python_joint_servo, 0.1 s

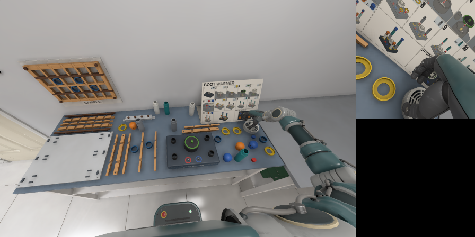R joints 19 61 -20 68 79 -46 -24, 542 -507 100, 0 2 -100, 99 12 0, 46, tips 15 16 124, 24 77 125, 6 77 125, -10 41 66, -21 39 59. Torso joints 792. Base. Camera 128 -13 727, 62 -5 -78, -9 -100 0
arm.servo_j([0.326, 1.065, -0.348, 1.186, 1.379, -0.810, -0.419])
arm.gripper.move(0.046)
arm.move_thumb(0.015, 0.016, 0.124)
arm.move_index(0.024, 0.077, 0.125)
arm.move_middle(0.006, 0.077, 0.125)
arm.move_ring(-0.010, 0.041, 0.066)
arm.move_little(-0.021, 0.039, 0.059)
torso.move(0.792)
base.move(0.000, 0.000, 0.000)

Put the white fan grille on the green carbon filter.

arm.servo_j([0.450, 1.005, -0.351, 0.959, 1.376, -0.827, -0.537])
arm.move_thumb(0.015, 0.017, 0.124)
arm.move_index(0.023, 0.078, 0.125)
arm.move_middle(0.006, 0.076, 0.125)
arm.move_little(-0.022, 0.039, 0.059)
